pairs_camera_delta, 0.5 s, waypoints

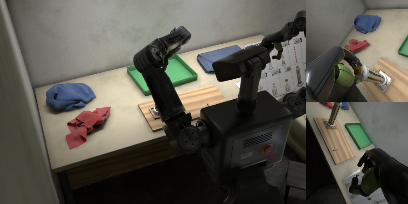R 509 -194 1595, 4 79 62, -83 -32 47, 18, tips 17 23 107, 17 70 108, 7 43 74, -10 40 66, -22 39 59. L 25 -138 1674, 3 79 61, 100 0 -5, 17, tips 16 -31 124, 23 -63 125, 5 -64 124, -10 -40 62, -21 -39 56. Base. Camera 1180, -4 -79 -62

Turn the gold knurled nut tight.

R: position x=-1 y=+0 z=+0 rotation rx=+0.0 ry=+0.1 rz=-0.1 thumb thumb_x=+0 thumb_y=-1 thumb_z=+0 index index_x=+0 index_y=+0 index_z=+0 middle middle_x=+0 middle_y=+0 middle_z=+0 ring ring_x=+0 ring_y=+0 ring_z=+0 little little_x=+0 little_y=+0 little_z=-1 | L: position x=-1 y=-1 z=+0 rotation rx=+2.4 ry=+48.7 rz=+37.7 grip=-14 thumb thumb_x=+0 thumb_y=-12 thumb_z=-3 index index_x=-1 index_y=+5 index_z=-1 middle middle_x=+1 middle_y=+4 middle_z=-1 ring ring_x=+0 ring_y=-1 ring_z=-5 little little_x=+0 little_y=-1 little_z=-3 | base forward=+0 left=+0 turn_left=+0.0
